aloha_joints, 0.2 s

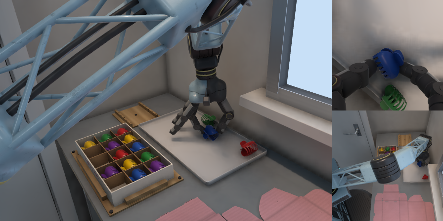R joints 39 60 53 87 -58 61 -76, 813 -108 40, 1 -6 -100, -27 96 -6, 32, tips 0 -29 176, 30 119 162, 0 26 178, -30 122 160. Torso joints 459. Base. Camera 47 -392 527, 77 45 -46, 47 -88 -8
[0.683, 1.056, 0.932, 1.524, -1.005, 1.071, -1.321, 0.21, 0.000, -0.029, 0.176, 0.030, 0.119, 0.162, 0.000, 0.026, 0.178, -0.030, 0.122, 0.160, 0.459, 0.000, 0.000, 0.000]

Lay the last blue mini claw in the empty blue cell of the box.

[0.683, 1.059, 0.929, 1.526, -1.003, 1.070, -1.321, 0.20, 0.000, -0.028, 0.176, 0.030, 0.122, 0.159, 0.000, 0.025, 0.178, -0.030, 0.122, 0.160, 0.459, 0.000, 0.000, 0.000]
